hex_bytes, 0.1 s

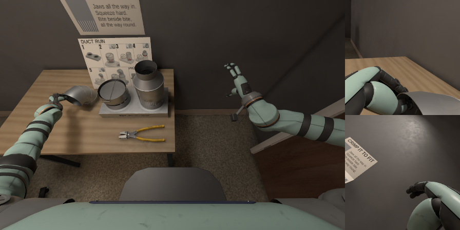R 221 382 390, -28 57 77, -19 -82 54, 81, tips 13 -21 98, 17 100 98, 3 100 99. L -605 575 471, 22 53 82, 97 0 -26, 0, tips 13 -34 104, 18 -42 105, 4 -41 105. Base. Head 0 54. Camera 680, 0 86 51, 100 0 0

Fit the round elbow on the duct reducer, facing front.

80080080080080080000080080080080080080080080080085F80B7AC800800800FFF800800800800800800800800800800800800800800
